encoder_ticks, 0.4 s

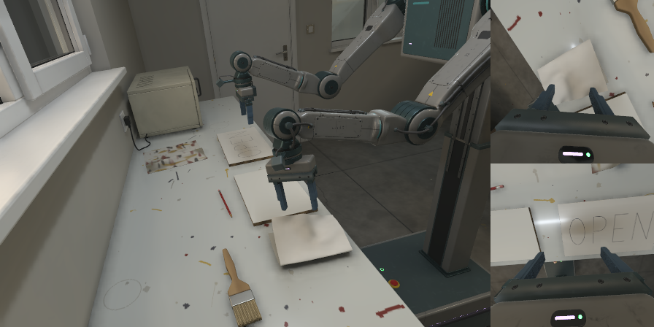R joints 48 0 68 0 -116 0, 726 -240 183, 0 0 -100, 0 -100 0, 110. L joints 48 2 56 -10 -109 49, 728 300 117, -9 19 -98, 79 -58 -19, 68. Torso joints 915. Camera 949 892 565, -15 -88 -45, -97 22 -11
2594,2048,2823,2047,730,2048,110,2592,2069,2690,1929,811,2604,68,915

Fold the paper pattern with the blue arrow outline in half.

2593,2048,2823,2047,730,2048,110,2595,1996,2659,1730,873,2135,68,915
